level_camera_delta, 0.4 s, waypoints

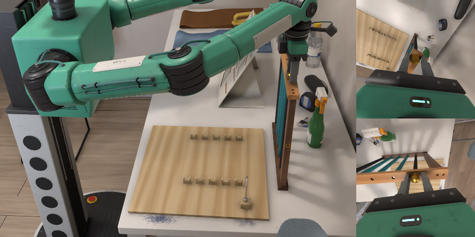R 298 632 1118, 0 100 1, -2 1 -100, 32. L 328 633 1370, 0 100 0, 99 0 15, 32. Base. Camera 1757, -3 57 82, 100 5 0

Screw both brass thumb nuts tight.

R500500500500580500468 L500500501499580500468 B500500500
